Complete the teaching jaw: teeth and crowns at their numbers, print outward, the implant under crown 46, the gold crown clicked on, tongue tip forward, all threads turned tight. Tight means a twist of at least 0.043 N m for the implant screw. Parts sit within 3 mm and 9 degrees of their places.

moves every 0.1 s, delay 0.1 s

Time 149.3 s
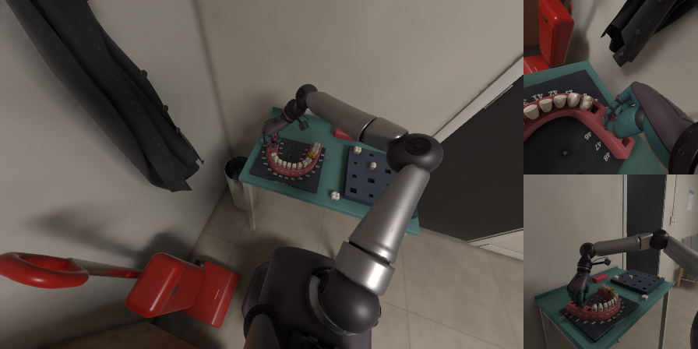C557 R514637379501600499400501500001t514534624i517556625m506544567r490540559l479540553e590576312

R501500499501570500500t504516495m500500497l500501498
R501501499501567500500m500500497r499501498
R502501498501562500500
R502500498501555500500
R503500498501549500500t506516495i502486494m500501499r500502499l500501500e418463471
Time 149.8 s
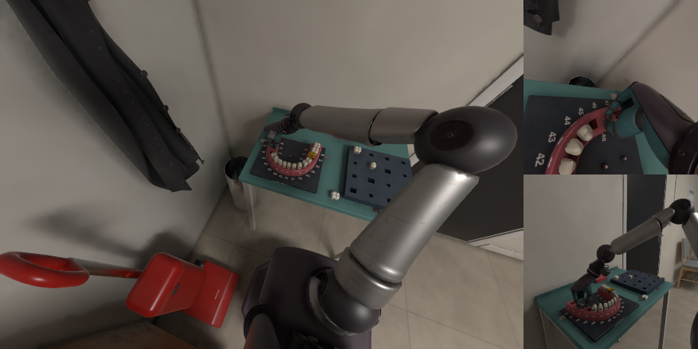C557 R514638379501600498438502578001t513534624i517556625m506544563r490542556l478541551e576546294

R503500498501545500500
R503500498501545500500e432487482
R502500498501546499500
R502500498501549499500
R503500498500556498500
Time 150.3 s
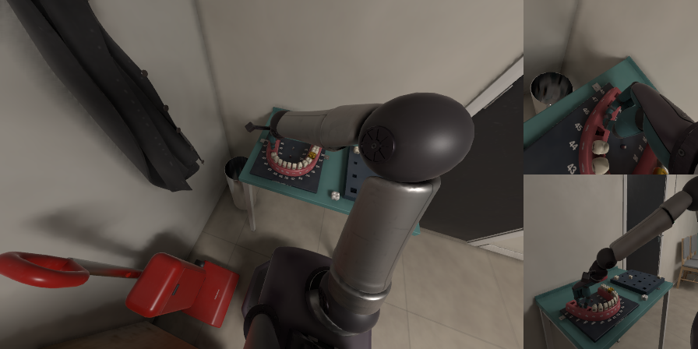C557 R515637379498600499508501600001t515535624i516557625m506545562r490543556l478542551e545535284

R503500498500564498500
R502500498500569498500
R502500497500571498500
R501500497499571498500
R501500496499569498500
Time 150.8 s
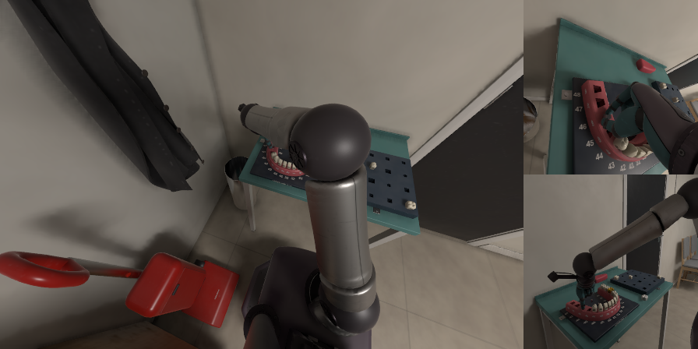C557 R516637379498600500585501552001t517534624i516556625m506545562r490543556l478542551e525541289

R500500496499559498500
R500500496499547499500t501512496i502489496
R500499497499531499500t500504499i500496499
Rt500499500i500501500
R501500497499496500500t500497500i499503500
